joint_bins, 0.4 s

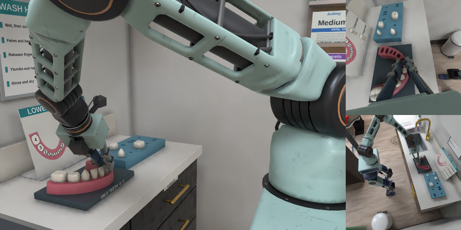R joints -53 62 -64 110 23 31 68, 529 -127 937, 13 -64 -76, -98 -21 0, 14. Torso joints 387. Base. Camera 47 504 1232, 40 -89 -21, -91 -41 -1

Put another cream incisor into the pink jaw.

129 130 130 128 129 127 129 16 128 128 128 128
